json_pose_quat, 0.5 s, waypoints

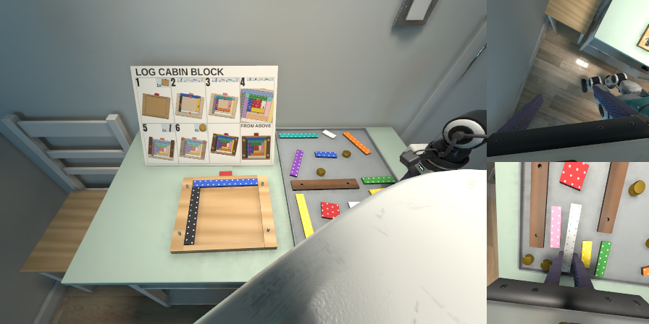R 149 -560 22, 0 0 -100, 83 -56 0, 23. L 259 402 307, 0 0 -100, 0 -100 0, 128. Base. Head -34 48. Camera 135 -44 526, 55 -38 -74, -56 -83 0
{"right": {"position": [0.149, -0.560, 0.022], "rotation": [0.001, 0.882, 0.471, -0.001], "gripper": 0.023}, "left": {"position": [0.259, 0.402, 0.307], "rotation": [0.000, 1.000, 0.001, 0.001], "gripper": 0.128}, "base": [0.000, 0.000, 0.000], "head": [-0.600, 0.837]}

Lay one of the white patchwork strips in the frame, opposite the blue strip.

{"right": {"position": [0.152, -0.556, 0.048], "gripper": 0.000}, "head": [-0.598, 0.837]}
